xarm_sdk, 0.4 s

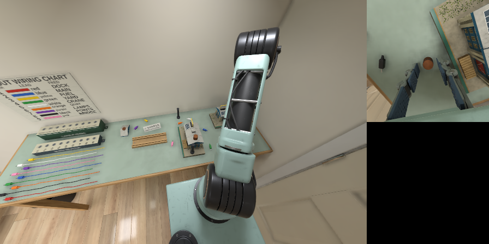R 393 -309 42, 0 1 -100, 98 -22 0, 46. Base. Head -11 52. Camera -6 120 740, 60 -12 -79, -20 -98 0
arm.set_servo_cartesian([393.3, -309.2, 42.0, -179.7, -0.3, 77.4])
arm.set_gripper_position(280)
base.move(0.0, 0.0, 0.0)
head.move(-11.5, 52.0)

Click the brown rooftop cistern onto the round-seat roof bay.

arm.set_servo_cartesian([393.8, -308.7, 29.4, -180.2, -0.3, 77.4])
base.move(-0.2, 0.0, 0.0)
